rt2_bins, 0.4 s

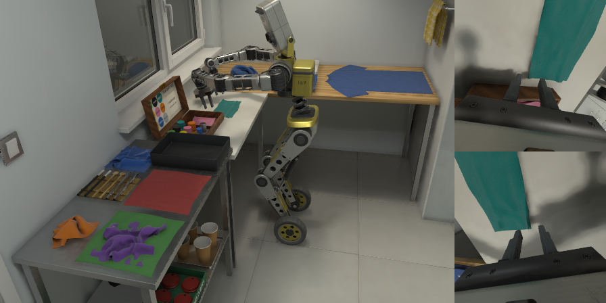R 501 -228 63, -25 0 -97, 97 0 -25, 34. L 503 9 62, -26 0 -97, -97 0 26, 34. Base. Camera -242 2148 959, 25 -84 -48, -96 -26 -5

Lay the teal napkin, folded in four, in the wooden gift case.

0 127 128 137 128 119 128 175 127 128 137 129 118 128 176 128 128 128
